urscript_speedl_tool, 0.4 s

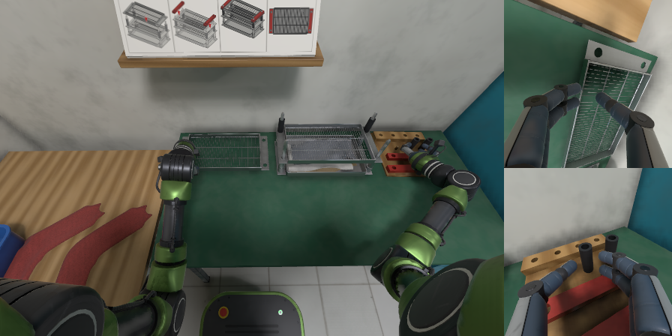R 623 651 550, 35 37 86, 93 0 -38, 31, tips 0 -25 146, 12 23 146, -12 23 146. L -215 656 480, -5 93 38, -15 -38 91, 22, tips 0 20 146, 12 -18 147, -12 -19 146. Base. Head 0 55. Camera 1509, 0 82 57, 100 0 0

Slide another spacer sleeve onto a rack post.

speedl(in_tool([0.004, -0.002, 0.039, 0.00, 0.00, 0.00]), a=5) # right
rq_move(191) # right
set_thumb([0.000, 0.000, 0.000]) # right
set_index([0.000, 0.000, 0.000]) # right
set_middle([0.000, 0.000, 0.000]) # right
speedl(in_tool([0.000, 0.000, 0.000, 0.00, 0.00, 0.00]), a=5) # left
rq_move(210) # left
set_thumb([0.000, 0.000, 0.000]) # left
set_index([0.000, 0.000, 0.000]) # left
set_middle([0.000, 0.000, 0.000]) # left
set_base([0.000, 0.000, 0.000])
set_head([0.00, 0.00])
